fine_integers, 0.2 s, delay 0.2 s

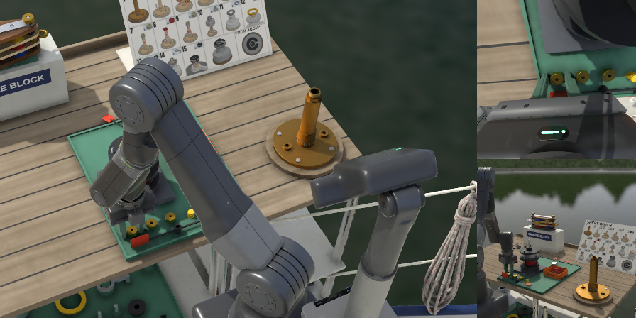R 450 149 24, 0 0 -100, 0 -100 0, 33. Base. Camera -601 515 1580, 56 -34 -76, -46 -89 6
45036,14889,2428,-31416,39,-47,3305,0,0,0

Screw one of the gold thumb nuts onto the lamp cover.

45039,14841,2383,-31408,39,-42,5,10,8,5
